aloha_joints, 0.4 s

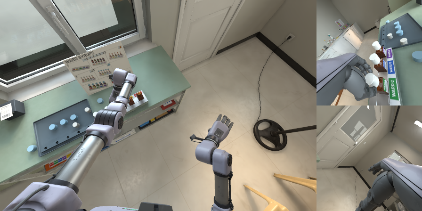R joints -26 7 135 139 58 -140, 390 -304 244, 37 -38 -85, 75 -42 52, 96, tips 15 -12 123, 26 105 124, 5 106 125, -16 106 122, -40 102 103. L joints 47 -2 25 -14 -107 159, 512 321 135, 0 0 -100, 92 -38 -1, 37, tips 15 -21 124, 23 -73 125, 5 -73 125, -11 -40 66, -27 -37 59. Torso joints 609. Base. Camera 216 6 916, 36 4 -93, 10 -99 0
[0.819, -0.028, 0.444, -0.251, -1.874, 2.774, 0.39, 0.015, -0.021, 0.124, 0.023, -0.073, 0.125, 0.005, -0.073, 0.125, -0.011, -0.040, 0.066, -0.027, -0.037, 0.059, -0.448, 0.126, 2.353, 2.431, 1.005, -2.436, 1.00, 0.015, -0.012, 0.123, 0.026, 0.105, 0.124, 0.005, 0.106, 0.125, -0.016, 0.106, 0.122, -0.040, 0.102, 0.103, 0.609, 0.000, 0.000, 0.000]

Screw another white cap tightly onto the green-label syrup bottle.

[0.739, -0.050, 0.577, -0.362, -1.884, 2.607, 0.27, 0.015, -0.025, 0.124, 0.023, -0.067, 0.125, 0.005, -0.066, 0.125, -0.012, -0.041, 0.065, -0.027, -0.038, 0.059, -0.448, 0.127, 2.353, 2.431, 1.006, -2.436, 1.00, 0.015, -0.012, 0.123, 0.026, 0.105, 0.124, 0.005, 0.106, 0.125, -0.016, 0.106, 0.122, -0.040, 0.102, 0.103, 0.609, 0.000, 0.000, 0.000]
